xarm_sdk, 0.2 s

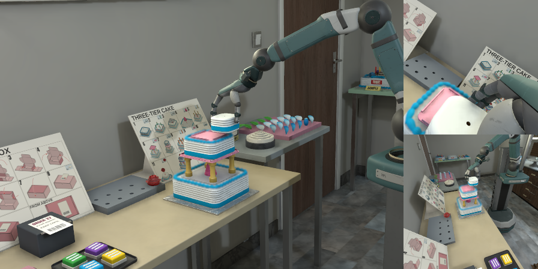R 366 -502 1053, 22 2 -98, 23 -97 4, 78, tips 15 3 125, 24 96 126, 6 96 125. Base. Camera 1403 728 1413, -58 -77 -25, -79 61 -5
arm.set_servo_cartesian([366.3, -501.9, 1053.2, 177.9, -12.6, 13.9])
arm.set_gripper_position(687)
arm.move_thumb(14.7, 3.0, 124.6)
arm.move_index(23.8, 95.7, 125.9)
arm.move_middle(6.4, 95.6, 125.2)
base.move(0.0, 0.0, 0.0)

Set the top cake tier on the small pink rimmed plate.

arm.set_servo_cartesian([382.4, -535.0, 1051.1, 177.6, -13.2, 13.4])
arm.set_gripper_position(558)
arm.move_thumb(15.2, 10.0, 125.0)
arm.move_index(23.6, 91.9, 126.5)
arm.move_middle(6.4, 92.7, 125.2)
